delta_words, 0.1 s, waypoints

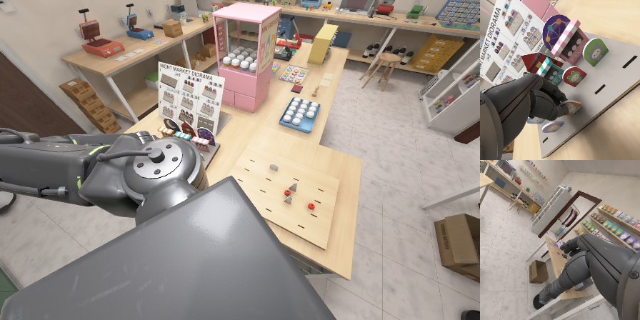R 550 160 -133, 32 92 21, 77 -39 50, 81, tips 13 -10 103, 18 89 104, 3 90 105, -11 90 102, -24 88 86. L -315 584 464, -18 98 5, -36 -2 -93, 0, tips 13 -32 105, 20 -45 105, 5 -46 105, -9 -35 50, -18 -34 45. Base. Head 57 54. Camera 1473, 0 80 59, 100 0 0

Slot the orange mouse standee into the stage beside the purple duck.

R right 0 tipleft 1t500500500i500500500r500500500 L down 6 tipaway 0 close 1t501494498i498503499m500503499r501501501l501501501 B500500499 E499500
